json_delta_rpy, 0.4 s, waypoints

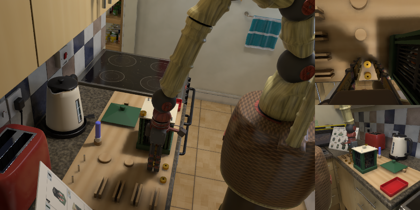R 401 280 944, 1 0 -100, 26 -96 0, 40. Camera 115 1074 1738, 30 -79 -54, -90 -42 11

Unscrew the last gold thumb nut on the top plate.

{"arm": {"position": {"x": 2.0, "y": 0.4, "z": 39.9}, "rotation": {"roll": 0.3, "pitch": 0.1, "yaw": -21.0}}}
